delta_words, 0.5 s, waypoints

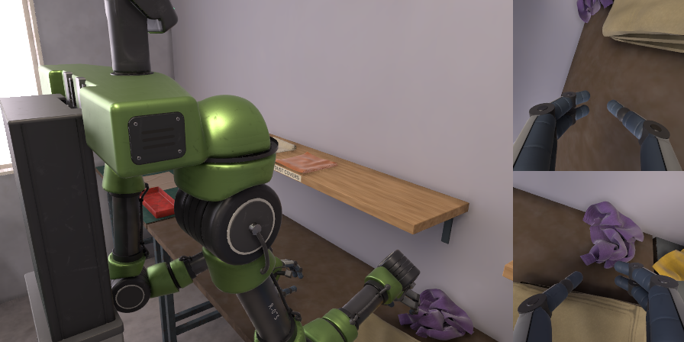R 406 723 936, 55 76 34, 74 -27 -61, 45, tips 0 -31 146, 12 31 146, -12 30 146. L 118 724 1048, 68 59 43, -30 77 -57, 24, tips 0 21 146, 12 -20 146, -12 -20 146. Base. Camera 1607, 0 33 94, 100 0 0

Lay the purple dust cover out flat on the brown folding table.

R right 16 down 13 away 9 tipaway 1 cw 4 tipleft 3 open 1t500500500i500500500m500500500 L right 0 close 1t500501500i500499500m500500500 B500500500
